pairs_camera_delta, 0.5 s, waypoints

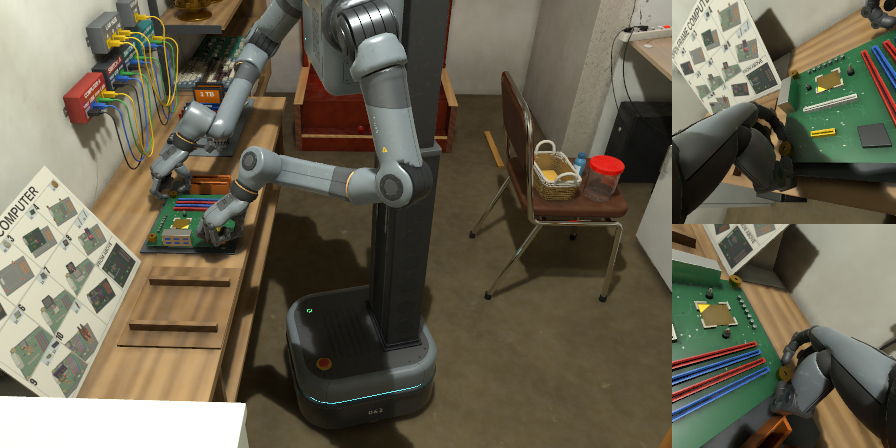R -437 -77 1516, 0 80 60, -86 31 -41, 14, tips 17 25 108, 26 68 109, 6 44 75, -13 40 66. L -270 42 1353, 0 81 59, 89 -28 37, 14, tips 17 -25 108, 26 -67 108, 6 -44 75, -13 -40 66. Base. Camera 872, 0 -80 -60

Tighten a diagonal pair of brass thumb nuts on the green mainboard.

R: position x=+0 y=-1 z=+1 rotation rx=+0.5 ry=+0.0 rz=+0.0 grip=-6 thumb thumb_x=+0 thumb_y=+0 thumb_z=+0 index index_x=+0 index_y=-9 index_z=+0 middle middle_x=+0 middle_y=+0 middle_z=+0 ring ring_x=+0 ring_y=+0 ring_z=-1 | L: position x=+0 y=+0 z=+1 grip=-9 thumb thumb_x=+0 thumb_y=-5 thumb_z=+0 index index_x=+0 index_y=+8 index_z=+1 middle middle_x=+0 middle_y=+0 middle_z=+0 ring ring_x=+0 ring_y=+0 ring_z=-1 | base forward=+0 left=+0 turn_left=+0.0
